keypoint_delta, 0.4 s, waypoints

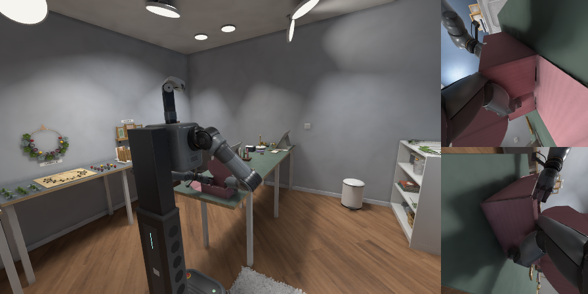R 78 618 1321, 39 75 54, -81 0 58, 7, tips 18 34 122, 25 58 123, 6 58 122, -14 58 119. L -108 598 1445, 55 42 72, -79 -1 61, 0, tips 19 -39 123, 24 -53 124, 6 -51 125, -14 -43 57. Base. Camera 649, -1 20 98, 100 4 0

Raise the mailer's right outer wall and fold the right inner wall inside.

R490527489508475524519475516t503531485i499487494m500496498r500498499 L499510499504494502504494501t503471486i499515493m500515491r500500500 B500500500
